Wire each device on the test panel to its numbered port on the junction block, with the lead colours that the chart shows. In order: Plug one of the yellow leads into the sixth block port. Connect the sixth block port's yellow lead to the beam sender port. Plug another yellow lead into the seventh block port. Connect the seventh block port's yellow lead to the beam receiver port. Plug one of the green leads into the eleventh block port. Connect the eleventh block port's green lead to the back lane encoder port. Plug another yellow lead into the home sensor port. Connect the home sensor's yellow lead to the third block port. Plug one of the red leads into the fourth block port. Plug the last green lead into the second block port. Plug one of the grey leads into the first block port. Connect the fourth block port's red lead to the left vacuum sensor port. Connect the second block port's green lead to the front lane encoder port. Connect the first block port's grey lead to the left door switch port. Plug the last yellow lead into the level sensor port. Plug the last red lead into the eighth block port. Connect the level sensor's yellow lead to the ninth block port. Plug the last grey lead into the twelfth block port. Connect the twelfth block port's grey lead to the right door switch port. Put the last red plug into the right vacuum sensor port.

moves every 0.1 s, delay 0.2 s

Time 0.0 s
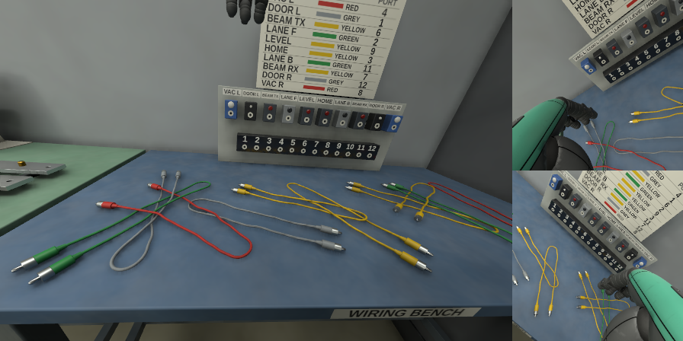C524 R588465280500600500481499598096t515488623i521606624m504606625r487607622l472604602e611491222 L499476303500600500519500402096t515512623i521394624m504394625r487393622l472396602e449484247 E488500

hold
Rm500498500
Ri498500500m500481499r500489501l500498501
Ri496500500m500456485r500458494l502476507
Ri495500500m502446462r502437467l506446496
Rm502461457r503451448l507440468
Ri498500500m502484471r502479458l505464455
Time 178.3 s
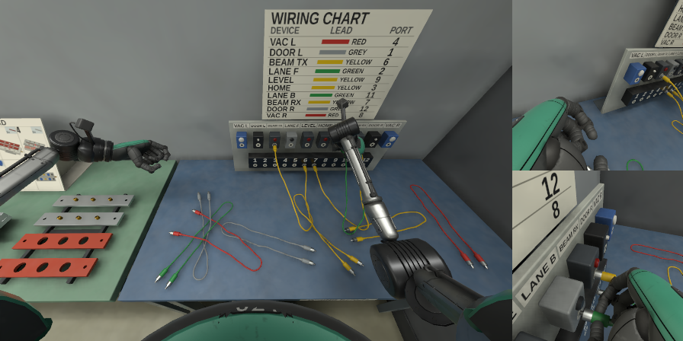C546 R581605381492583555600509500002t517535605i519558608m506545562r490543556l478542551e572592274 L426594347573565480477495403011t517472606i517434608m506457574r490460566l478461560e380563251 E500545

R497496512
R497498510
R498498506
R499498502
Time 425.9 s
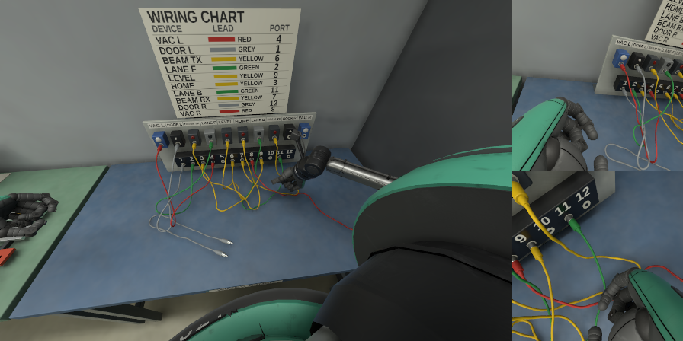C546 R517622349426567497550558564011t517528606i517566608m506543574r490540566l478539560e609565283 L380593299574566516525495403011t518472606i517435608m506457574r490460566l479461560e382559191 E472545

R491489492504473499500
R488489495504472499500
R486492496504472499500
R485495495505473500500
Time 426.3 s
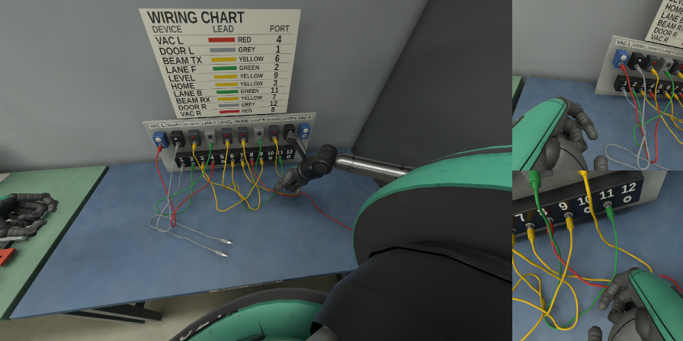C546 R515618343434570474523552582011t517528606i517566608m506543574r490540566l478539560e610555289 L379593299574566516525495403011t518472606i517435608m506457574r490460566l479461560e383559191 E472545

R484499493505473500500
R483502492504472501500
R482502492504472501500
R482502491504472502500
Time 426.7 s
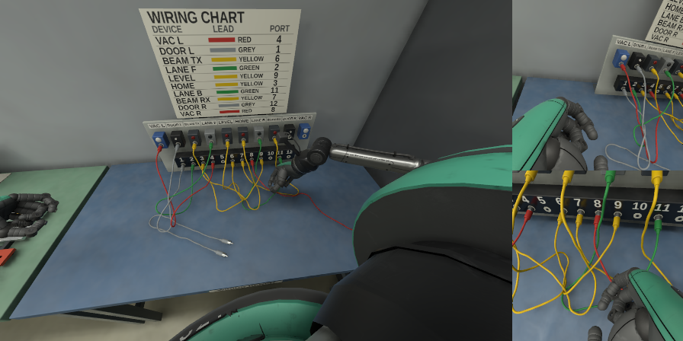C546 R509617339449574455489546588011t517528606i517566608m506543574r490540566l478539560e607558293 L380593299574566516525495403011t518472606i517435608m506457574r490460566l479461560e383559191 E472545

R482503491504473502500
R482503491504473503500
R482502491504473503500
R482502491504472503500
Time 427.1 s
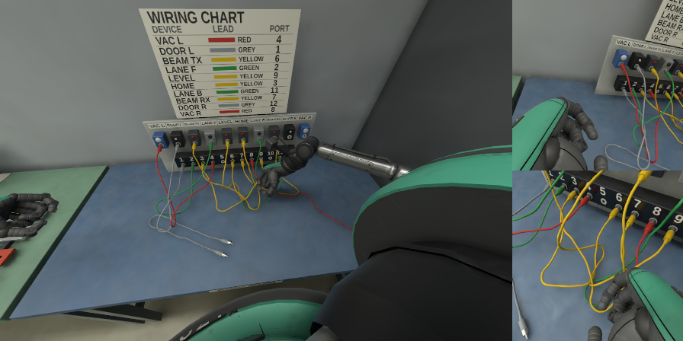C546 R502618335468576443454540579011t517528606i517566608m506543574r490540566l478539560e599568296 L380593299574566516525495403011t518472606i517435608m506457574r490460566l479461560e383559191 E472545

R482503491504472504500
R482503491503473504500
R482503491502473504500
R482502490502473504500
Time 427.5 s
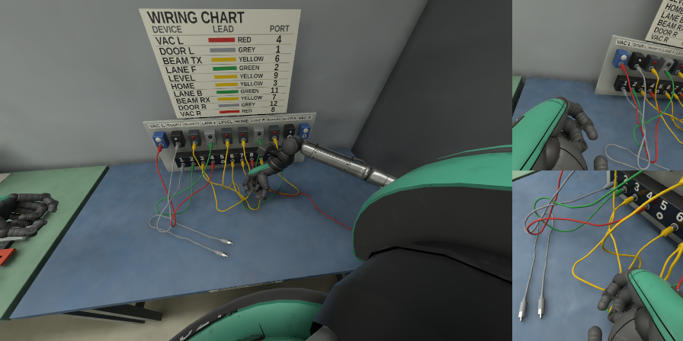C546 R495620331488578439424533557011t517528606i517566608m506543574r490540566l478539560e589576301 L380593299574566516525495403011t518472606i517435608m506457574r490460566l479461560e383559191 E472545

R482502490502473505500
R482502490502473505500
R483502490501473505500
R483503490500473505500
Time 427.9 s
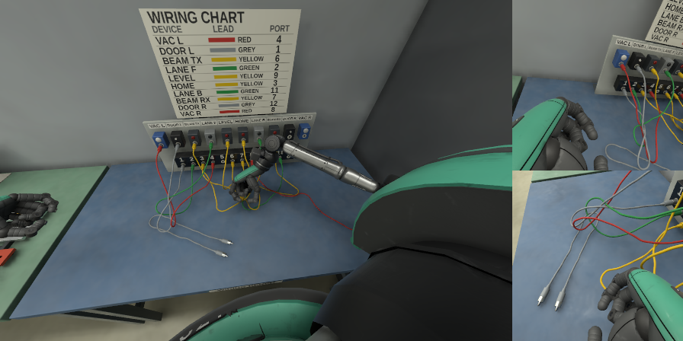C546 R489621327507580440407527524011t517528606i517566608m506543574r490540566l478539560e576581306 L380593299574566516525495403011t518472606i517435608m506457574r490460566l479461560e383559191 E472545

R482503490500473505500
R482502489499473505500
R483502489499473505500
R483502490499473505500
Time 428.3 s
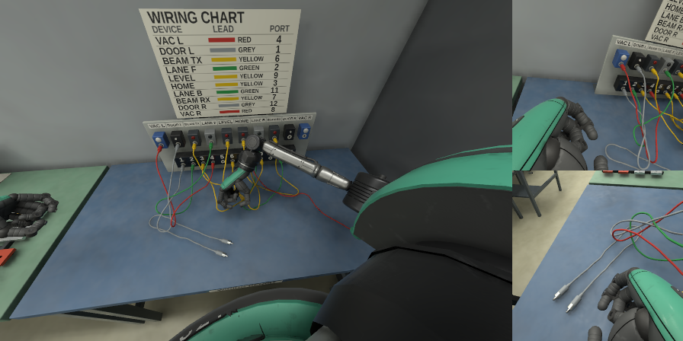C546 R482622323524581447403520486011t517528606i517566608m506543574r490540566l478539560e562583310 L380593299574566516525495403011t518472606i517435608m506457574r490460566l479461560e383559191 E472545

R483502490498473505500
R482502489498473504500
R483503489498473504500
R483502489497473504500e460489504
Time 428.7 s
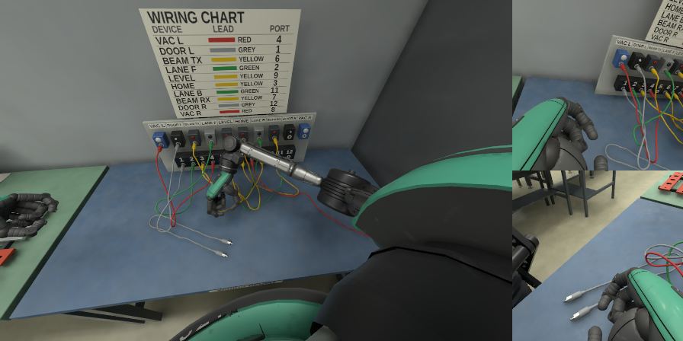C546 R475624319538582457415512449011t517528606i517566608m506543574r490540566l478539560e546582313 L380593299574566516525495403011t518472606i517435608m506457574r490460566l479461560e383559191 E472545

R483502489496473503500e460483506
R483502489496473503500e460479505
R484504489497474503500e460479501
R487507490497477503500e463482497
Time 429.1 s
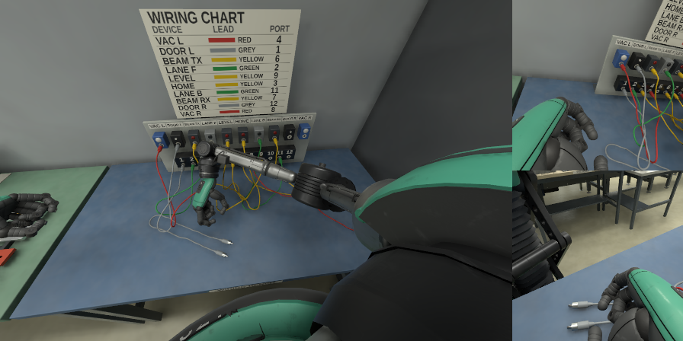C546 R469625315548582471441506419011t517528606i517566608m506543574r490540566l478539560e529575315 L380593299574566516525495403011t518472606i517435608m506457574r490460566l479461560e383559191 E472545

R491512492497481502500e467487493
R496520494498486501500e473495490
R500526496499492501500e480501488
R502523497499496500500e488503489
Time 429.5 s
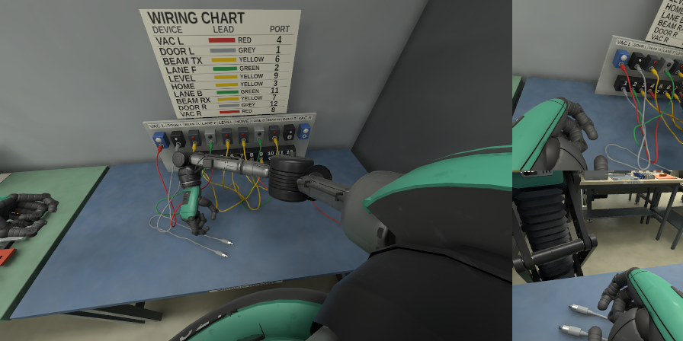C546 R464629312553583483469501405011t517528606i517566608m506543574r490540566l478539560e515570312 L380593299574566516525495403011t518472606i517435608m506457574r490460566l479461560e383559191 E472545

R501512498
hold
R500500500501500501500
hold
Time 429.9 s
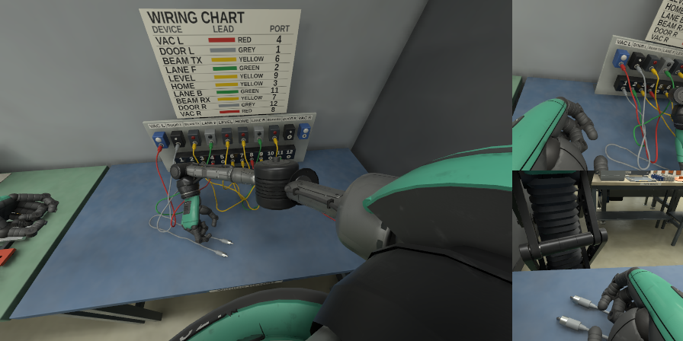C546 R465637311554583485475499403011t517528606i517566608m506543574r490540566l478539560e511571309 L380593299574566516525495403011t518472606i517435608m506457574r490460566l479461560e383559191 E472545

hold
R500499500
R505503498
R514510495
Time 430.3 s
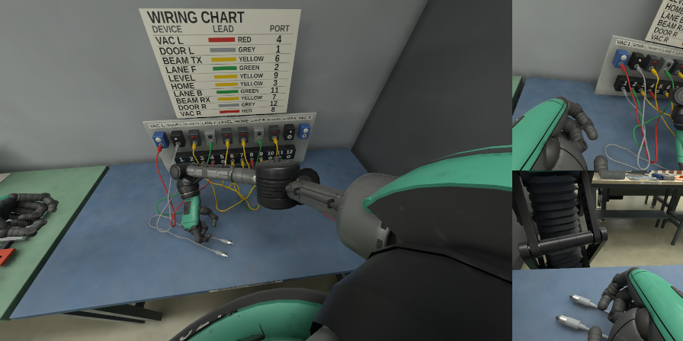C546 R465637311554583486475500403011t517528606i517566608m506543574r490540566l478539560e512571309 L380593299574566516525495403011t518472606i517435608m506457574r490460566l479461560e383559191 E472545

R522516493500501500500
R524517493
R520517494
R513515496
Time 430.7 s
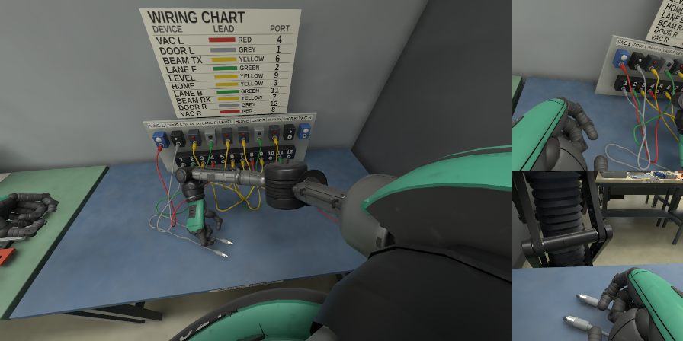C546 R471641309554583486474500403011t517528606i517566608m506543574r490540566l478539560e521575311 L380593299574566516525495403011t518472606i517435608m506457574r490460566l479461560e383559191 E472545

R506514498
R502513499
R500510499
hold
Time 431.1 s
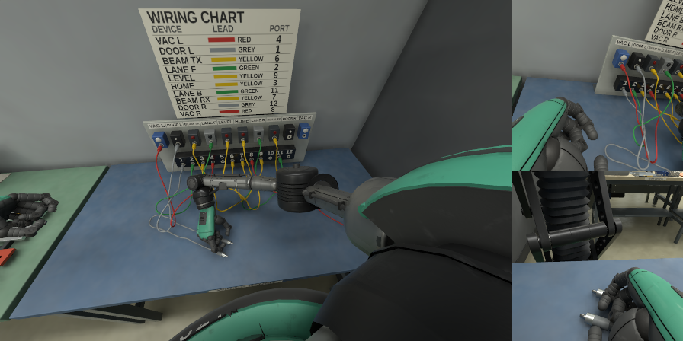C546 R476648307554583485474500403011t517528606i517566608m506543574r490540566l478539560e523578310 L380593299574566516525495403011t518472606i517435608m506457574r490460566l479461560e383559191 E472545

hold
R501501501t500502500i500497500
Rt501505500i501495500
Ri501495500
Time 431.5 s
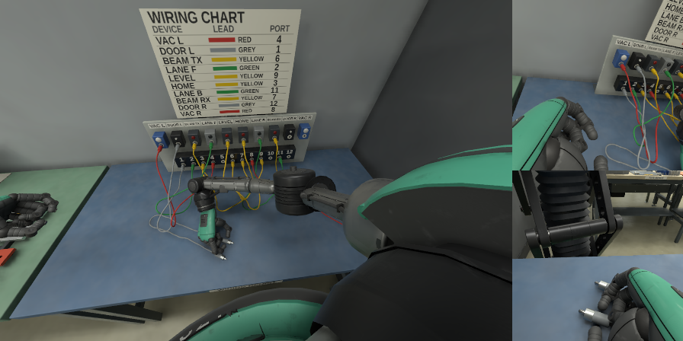C546 R475650307553583485474500403011t517528606i517565608m506543573r490540566l478539560e522578310 L380593299574566516525495403011t518472606i517435608m506457574r490460566l479461560e383559191 E472545

Ri500494500
Ri500495500
Rt500502500i500500499
Rt500502499i501495498m500500501
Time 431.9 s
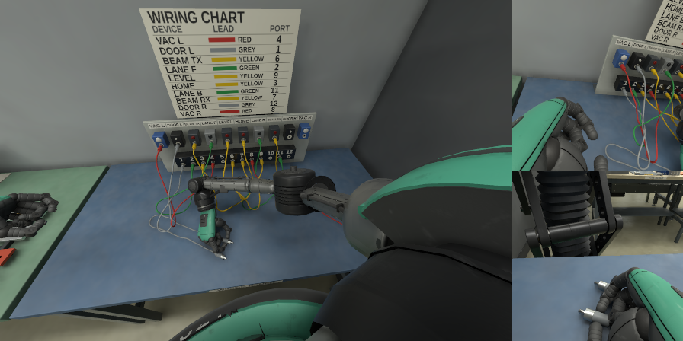C546 R475650307553583485474500403004t518533606i518560609m506543573r490540566l478539560e522578310 L380593299574566516525495403011t518472606i517435608m506457574r490460566l479461560e383559191 E472545

Rt501509495i502488494m500500498r500501498l501501498
Rt502515491i504483490m500500497r500500497
Rt502518490i504482489m500500497l501501497
Rm500500497r500500497
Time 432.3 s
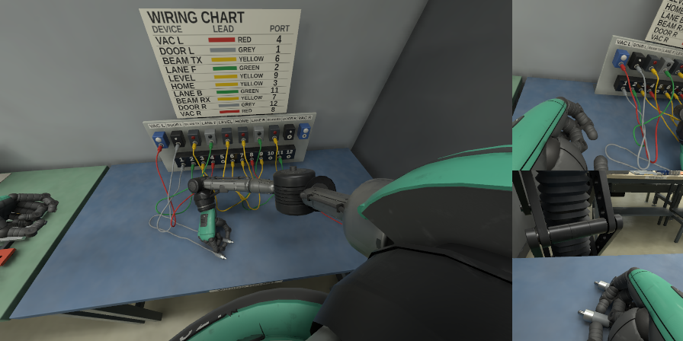C546 R475650307553583485474500403001t518534606i518557608m506543572r490540565l479539559e522578310 L380593299574566516525495403011t518472606i517435608m506457574r490460566l479461560e383559191 E472545

Rm500500497r500500497l501500498
Rt501514492i503485491m500500497r500500497l500500498
Rt501510495i502489494m500500497r500500497l500500498
Rt501508496i502490495m500500497l500500498
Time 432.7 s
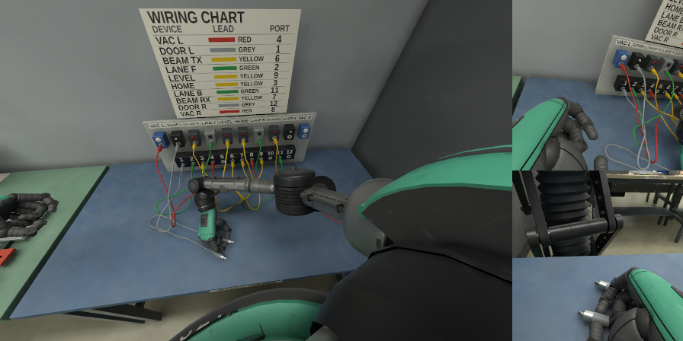C546 R476650307553583485474500403001t518534606i518557608m506543568r490540561l479540556e522578310 L380593299574566516525495403011t518472606i517435608m506457574r490460566l479461560e383559191 E472545

R500496500m500500497r500501497l500501498
R500492500m500501498l500501498
R500485500
R500479500
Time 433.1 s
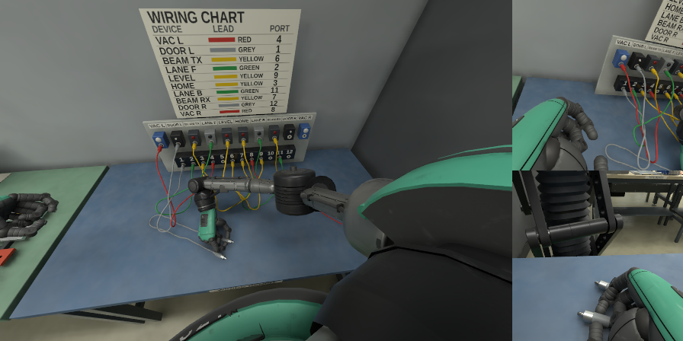C546 R475649307553583486474500403001t518534606i519557608m506543564r490541558l478541553e523578310 L380593299574566516525495403011t518472606i517435608m506457574r490460566l479461560e383559191 E472545

R500473500m500501499r500501499l500501499
R500473500
R500482500
R500493500r500502499
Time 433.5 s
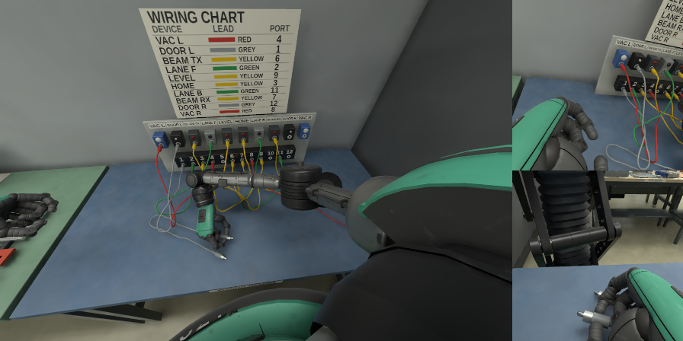C546 R475640307553584486474500403002t518534606i519557608m506545563r490541557l478542552e528576314 L380593299574566516525495403011t518472606i517435608m506457574r490460566l479461560e383559191 E472545

hold
hold
R500497504500511501500e513498505
R501494509501522503500
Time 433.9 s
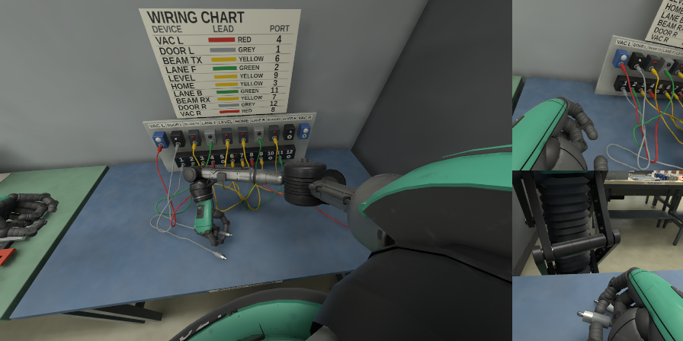C546 R475637307553583485474500404002t518534606i519557608m506545562r490543556l478542551e528576314 L380593299574566516525495403011t518472606i517435608m506457574r490460566l479461560e383559191 E472545

R502493512501527504500t501510495
R502494511501527504500t501511495i501489494
R501493510502527504500t502513494i502487493
R501493510503528503500t502513493i503487492
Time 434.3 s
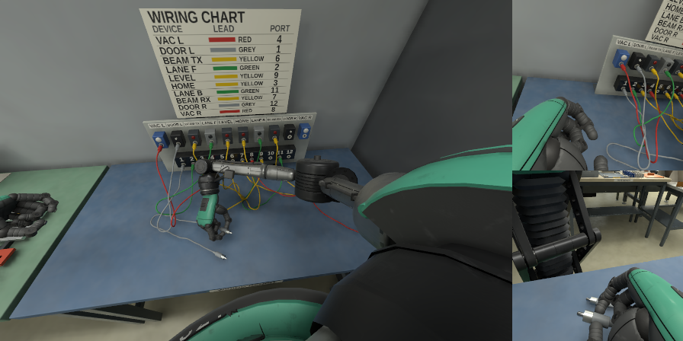C546 R475634310544585472447499415002t518534606i519557608m506545562r490543556l478542551e541576317 L380593299574566516525495403011t518472606i517435608m506457574r490460566l479461560e383559191 E472545

R501493510503528503500t502515492i503485491
R501494510503527503500t502517490i504484489
R501494509503527503500t502518490i504483489e538496496
R501493509503527503500t503519489i504482488
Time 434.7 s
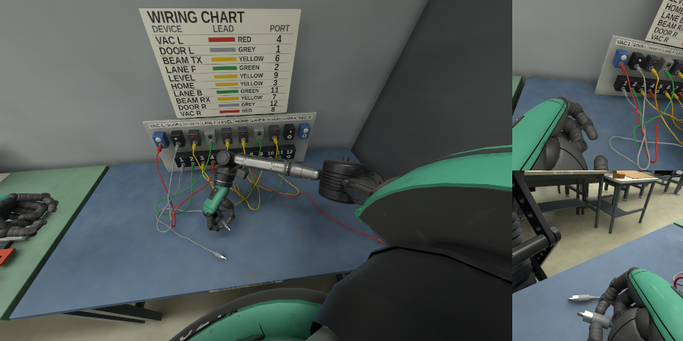C546 R475632314526588461418499443002t518534606i519556608m506545562r490543556l478542551e557577316 L380593299574566516525495403011t518472606i517435608m506457574r490460566l479461560e383559191 E472545

R501493509504527502500
R501494508504527502500
R501494508505527501500
R501494508505527500500t502517490i504484489
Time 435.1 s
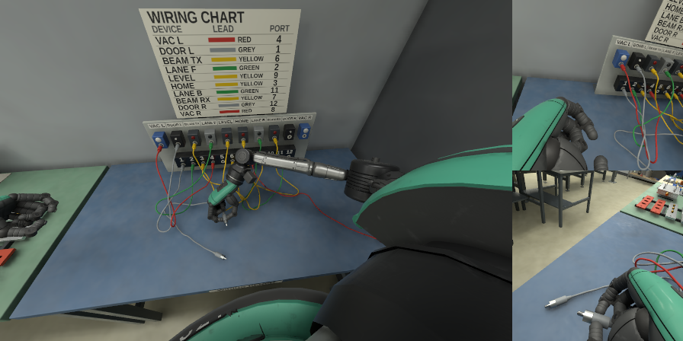C546 R474629318507591459402498478002t518534606i518556608m506545562r490543556l478542551e571574313 L380593299574566516525495403011t518472606i517435608m506457574r490460566l479461560e383559191 E472545

R500493508504527500500t502519489i504482488
R500493509504527500500t502517490i504484489
R500494508505527500500t502519489i504482488
R500494508505527499500
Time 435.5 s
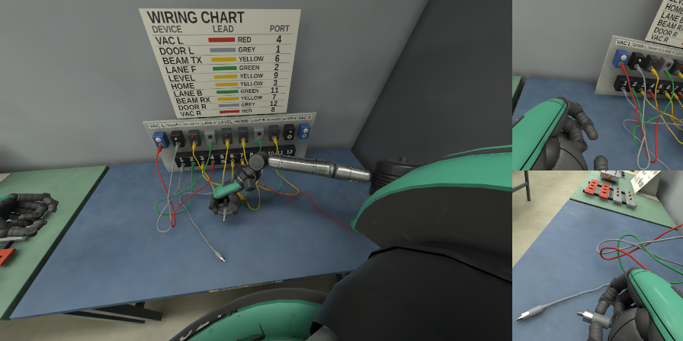C546 R473626322491593465401497517002t518534606i518556608m506545562r490543556l478542551e582571311 L380593299574566516525495403011t518472606i517435608m506457574r490460566l479461560e383559191 E472545

R500493507504527499500
R499492508504527498500
R499493507504527498500
R499493508504528497500
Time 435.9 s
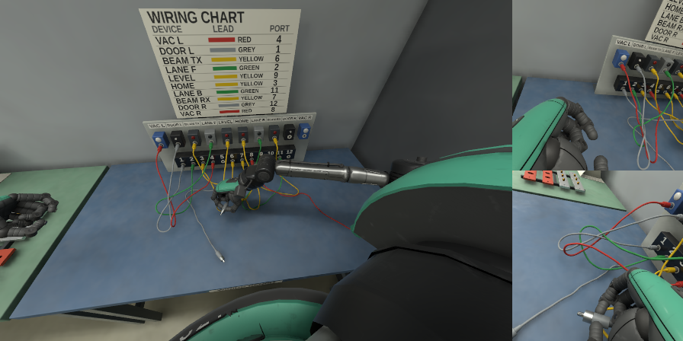C546 R473623325481595476415496552002t517534606i518556608m506545562r490543556l478542551e586570308 L380593299574566516525495403011t518472606i517435608m506457574r490460566l479461560e383559191 E472545

R499494508504528497500
R500493508503528497500
R503494508502528496500
R507494508501527496500
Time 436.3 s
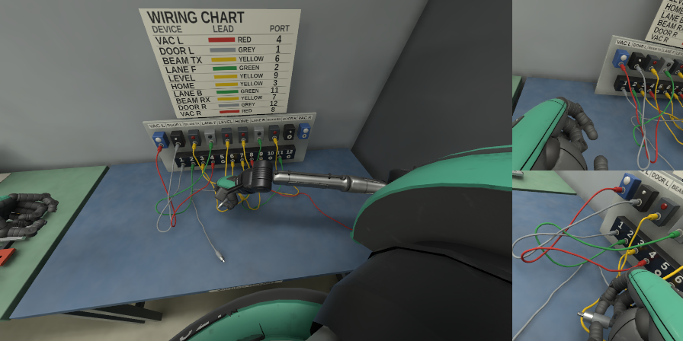C546 R472620329477597489441495581002t517534606i518556608m506545562r490543556l478542551e583577305 L380593299574566516525495403011t518472606i517435608m506457574r490460566l479461560e383559191 E472545

R513495509499527496500
R519496509497527497500
R526497510495527498500e498502499
R531498510493526498500
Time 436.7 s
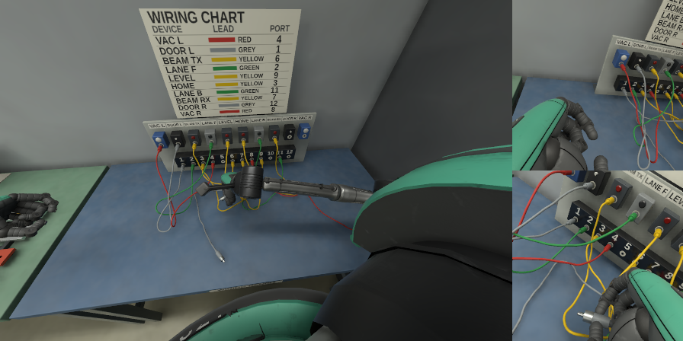C546 R476618333478597497476498597002t517534607i518556608m506545562r490543556l478542551e578582304 L380593299574566516525495403011t518472606i517435608m506457574r490460566l479461560e383559191 E472545

R537498512492526500500
R540499511491526501500
R543499511491526502500
R544499511491526503500
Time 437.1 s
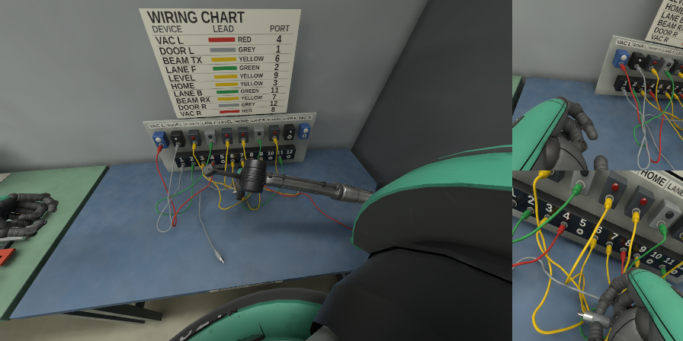C546 R489617338476597496513508599002t517534607i518556608m506545562r490543556l478542551e583580302 L380593299574566516525495403011t518472606i517435608m506457574r490460566l479461560e383559191 E472545

R544499511492526504500e524485492
R543498511493526505500
R543498511493525505500t503517490i504484489
R544499511493525506500t502515491i503485491
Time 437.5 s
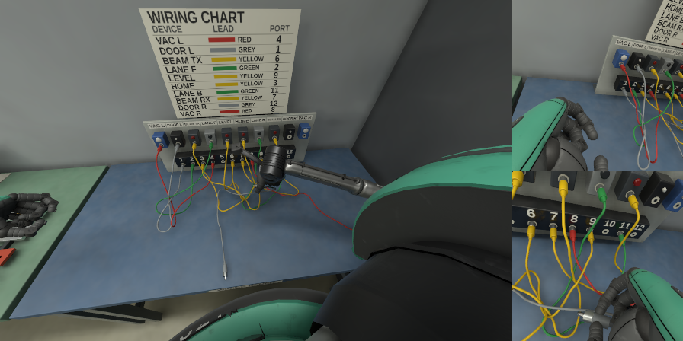C546 R507616343469595494548521585002t517534607i518556608m506545562r490543556l478542551e593575298 L380593299574566516525495403011t518472606i517435608m506457574r490460566l479461560e383559191 E472545

R544498511494526507500t502513493i502488493l500500499
R544498510495526507500t502512494i502489493
R542499510496525507500t501509495i499491494
R539500512497524508500t503509495i495491495
